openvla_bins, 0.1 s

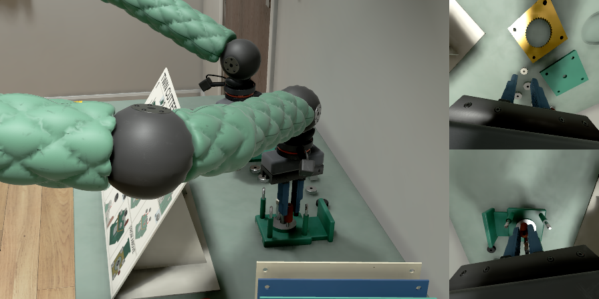R 126 111 1456, -2 89 46, -91 17 -38, 16. L 30 -10 1701, -2 88 47, 65 -34 68, 28. Camera 845, 2 -89 -46

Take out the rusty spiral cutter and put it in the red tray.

128 121 124 128 128 128 21 128 128 128 128 128 128 65
